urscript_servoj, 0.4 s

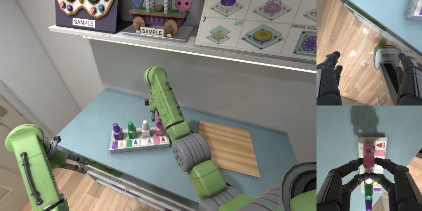R joints -13 16 67 32 114 155 -51, 579 -84 196, 0 0 -100, -100 3 0, 21, tips 19 -19 146, 18 18 146, -18 6 142, -18 -7 142. L joints 24 -37 90 65 75 -165 142, 395 334 150, 0 0 -100, 0 -100 0, 126, tips 18 74 147, 18 -74 147, -18 -74 147, -18 74 147. Torso joints 780. Base. Head -10 45. Camera 113 -13 759, 70 -12 -71, -17 -98 0
servoj([-0.2226, 0.2874, 1.1656, 0.5602, 1.9977, 2.6976, -0.8969]) # right
rq_move(212) # right
set_thumb([0.019, -0.019, 0.146]) # right
set_index([0.018, 0.018, 0.146]) # right
set_middle([-0.018, 0.006, 0.142]) # right
set_ring([-0.018, -0.007, 0.142]) # right
servoj([0.4102, -0.6390, 1.5656, 1.1392, 1.3142, -2.8807, 2.4743]) # left
rq_move(0) # left
set_thumb([0.018, 0.074, 0.147]) # left
set_index([0.018, -0.074, 0.147]) # left
set_middle([-0.018, -0.074, 0.147]) # left
set_ring([-0.018, 0.074, 0.147]) # left
set_torso([0.780])
set_base([0.000, 0.000, 0.0000])
set_head([-0.1734, 0.7844])

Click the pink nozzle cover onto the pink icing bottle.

servoj([-0.2187, 0.2829, 1.1659, 0.5636, 1.9995, 2.6956, -0.8985]) # right
rq_move(242) # right
set_thumb([0.019, -0.008, 0.142]) # right
set_index([0.018, 0.003, 0.140]) # right
set_middle([-0.018, 0.004, 0.141]) # right
set_ring([-0.018, -0.004, 0.141]) # right
set_base([0.000, 0.000, -0.0002])
